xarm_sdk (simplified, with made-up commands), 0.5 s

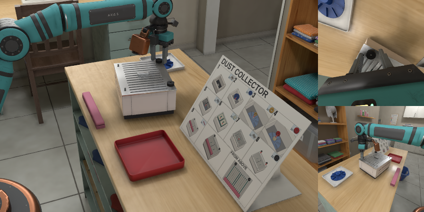R 831 -277 132, 0 0 -100, 18 -98 0, 45. Camera -144 -1240 775, 60 59 -54, 70 -71 1
arm.set_servo_cartesian([831.5, -276.7, 132.0, 179.9, 0.0, 10.1])
arm.set_gripper_position(350)

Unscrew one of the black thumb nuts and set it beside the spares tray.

arm.set_servo_cartesian([831.8, -277.0, 128.3, 179.9, 0.0, 10.1])
arm.set_gripper_position(41)
